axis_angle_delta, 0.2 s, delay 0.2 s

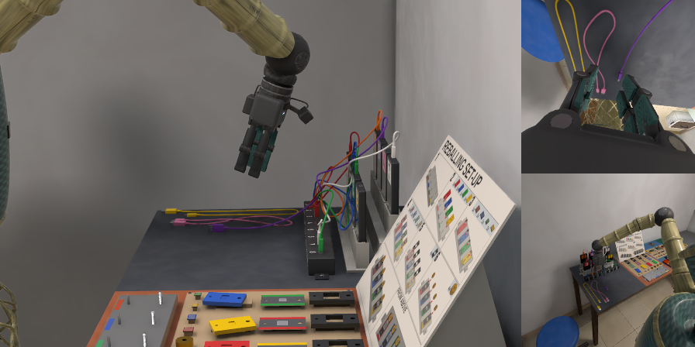R 674 -235 136, -29 17 -94, -49 -87 -1, 43. Base. Camera 284 -1889 521, 23 94 -23, 97 -24 -3

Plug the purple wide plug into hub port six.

position: -4.1 -0.1 -3.9; rotation: 0.50 0.83 -0.25 18.3; gripper: 4.2
base: 0.0 0.0 0.0
